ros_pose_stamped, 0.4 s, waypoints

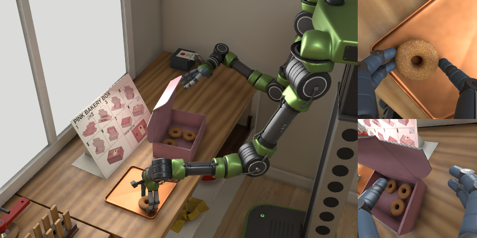R 609 -213 201, 71 49 -52, 36 -87 -33, 99, tips 0 -59 146, 12 58 147, -12 58 147. L 608 398 26, 13 11 -99, 63 -77 0, 67, tips 0 43 146, 12 -41 147, -12 -41 147. Base. Camera 163 1589 1414, 20 -77 -61, -97 -26 0
right_pose: {position: {x: 0.6094, y: -0.2133, z: 0.2011}, orientation: {x: -0.866, y: -0.092, z: -0.432, w: 0.235}}
right_gripper: {position: 0.0993}
right_thumb: {thumb_x: 0.0000, thumb_y: -0.0585, thumb_z: 0.1456}
right_index: {index_x: 0.0115, index_y: 0.0579, index_z: 0.1470}
right_middle: {middle_x: -0.0115, middle_y: 0.0579, middle_z: 0.1466}
left_pose: {position: {x: 0.6084, y: 0.3975, z: 0.0261}, orientation: {x: -0.938, y: -0.335, z: -0.082, w: 0.029}}
left_gripper: {position: 0.0667}
left_thumb: {thumb_x: 0.0000, thumb_y: 0.0428, thumb_z: 0.1459}
left_index: {index_x: 0.0115, index_y: -0.0410, index_z: 0.1469}
left_middle: {middle_x: -0.0115, middle_y: -0.0410, middle_z: 0.1469}
base: {forward: 0.0000, left: 0.0000, turn_left: 0.000}

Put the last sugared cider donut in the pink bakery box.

right_pose: {position: {x: 0.6095, y: -0.2134, z: 0.2011}, orientation: {x: -0.866, y: -0.092, z: -0.432, w: 0.235}}
right_gripper: {position: 0.0996}
right_thumb: {thumb_x: 0.0000, thumb_y: -0.0588, thumb_z: 0.1456}
right_index: {index_x: 0.0115, index_y: 0.0582, index_z: 0.1469}
right_middle: {middle_x: -0.0115, middle_y: 0.0583, middle_z: 0.1465}
left_pose: {position: {x: 0.6084, y: 0.3972, z: 0.0248}, orientation: {x: -0.938, y: -0.335, z: -0.082, w: 0.029}}
left_gripper: {position: 0.0639}
left_thumb: {thumb_x: 0.0000, thumb_y: 0.0412, thumb_z: 0.1459}
left_index: {index_x: 0.0115, index_y: -0.0401, index_z: 0.1460}
left_middle: {middle_x: -0.0115, middle_y: -0.0401, middle_z: 0.1460}
base: {forward: 0.0001, left: 0.0001, turn_left: 0.000}
